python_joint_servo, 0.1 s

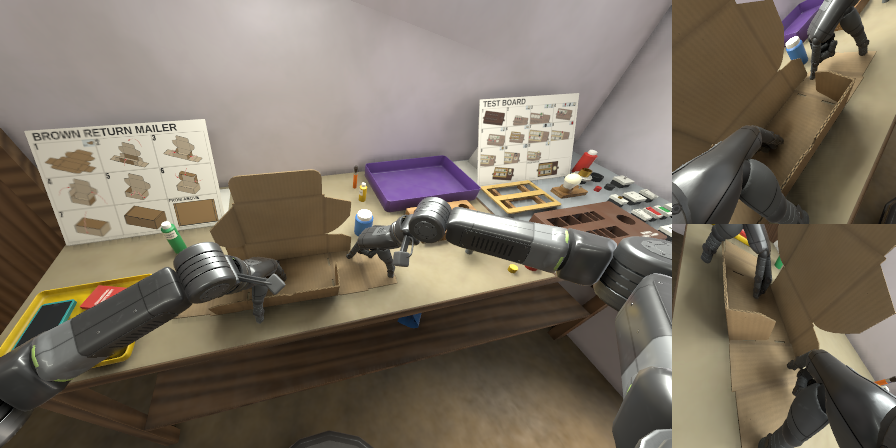R joints 72 59 -82 104 75 -46 0, 486 -209 13, 1 -2 -100, 69 72 -1, 71, tips 15 -11 122, 16 107 123, 6 43 75, -10 40 66, -21 39 60. L joints 59 33 -67 114 44 -76 46, 441 43 23, -10 -4 -99, -89 46 7, 96, tips 15 8 123, 21 -105 124, 4 -106 125, -13 -106 122, -28 -104 102. Torso joints 249. Base. Camera 106 -21 541, 71 -18 -68, -23 -97 2
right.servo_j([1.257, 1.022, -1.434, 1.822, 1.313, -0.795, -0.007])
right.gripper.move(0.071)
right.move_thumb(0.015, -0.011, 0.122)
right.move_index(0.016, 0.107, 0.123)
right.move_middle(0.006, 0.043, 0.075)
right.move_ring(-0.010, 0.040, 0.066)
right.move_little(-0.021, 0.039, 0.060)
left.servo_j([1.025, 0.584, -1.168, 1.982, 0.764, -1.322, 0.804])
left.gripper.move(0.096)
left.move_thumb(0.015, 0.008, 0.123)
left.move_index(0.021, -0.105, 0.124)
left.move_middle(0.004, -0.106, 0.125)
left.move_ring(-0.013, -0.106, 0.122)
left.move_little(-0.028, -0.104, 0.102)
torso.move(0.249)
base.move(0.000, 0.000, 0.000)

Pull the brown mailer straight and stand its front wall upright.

right.servo_j([1.244, 1.022, -1.440, 1.817, 1.314, -0.778, -0.016])
right.gripper.move(0.056)
right.move_thumb(0.015, -0.007, 0.124)
right.move_index(0.018, 0.111, 0.121)
right.move_little(-0.021, 0.038, 0.059)
left.servo_j([0.997, 0.591, -1.182, 1.958, 0.745, -1.284, 0.794])
left.move_thumb(0.012, 0.007, 0.123)
left.move_index(0.021, -0.106, 0.124)
left.move_middle(0.004, -0.103, 0.126)
left.move_little(-0.028, -0.104, 0.103)
torso.move(0.248)
